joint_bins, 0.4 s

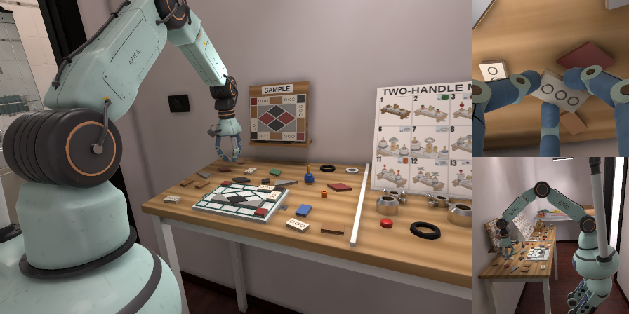R joints -6 36 87 -1 48 -45, 546 63 59, 1 1 -100, 62 78 1, 25, tips 0 -18 146, 19 11 146, -19 11 146. Torso joints 275. Base. Camera -230 -426 348, 81 49 -30, 49 -87 -11

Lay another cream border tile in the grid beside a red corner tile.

143 103 178 131 103 54 18 128 128 128 128 128 128 128 128 128 128 128 128 128
